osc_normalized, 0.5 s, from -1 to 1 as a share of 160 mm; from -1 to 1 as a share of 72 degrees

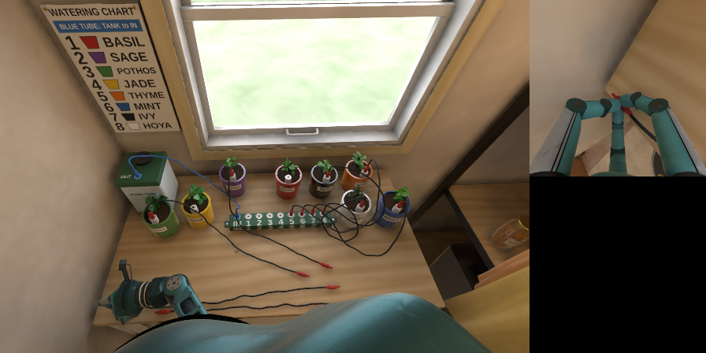R 496 176 54, 42 56 -72, -42 -58 -70, 2, tips 0 -5 144, 10 6 150, -10 6 150. Base. Head -40 52. Camera 88 -49 874, 47 -40 -78, -65 -76 0

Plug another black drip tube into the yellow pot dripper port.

[-0.058, -0.121, 0.744, -0.161, -0.248, 0.109, 0.68, 0.000, 0.000, 0.000, 0.000, 0.000, 0.000, 0.000, 0.000, 0.000, 0.000, 0.000, 0.000, 0.000, 0.000]
